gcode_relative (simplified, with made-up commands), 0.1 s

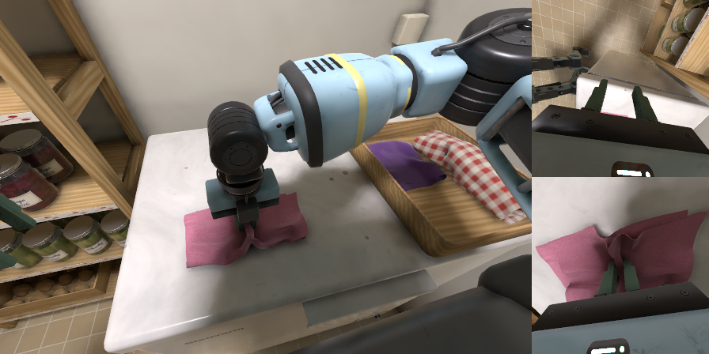R 432 -42 14, 0 0 -100, 1 -100 0, 13. L 419 262 131, 0 0 -100, 100 -1 0, 44. Base. Camera 211 -21 391, 65 -18 -74, -26 -96 0

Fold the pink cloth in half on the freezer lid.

T1 G91 G1 X0.0 Y0.0 Z1.5 A0.0 B0.0 C0.0 S8.1
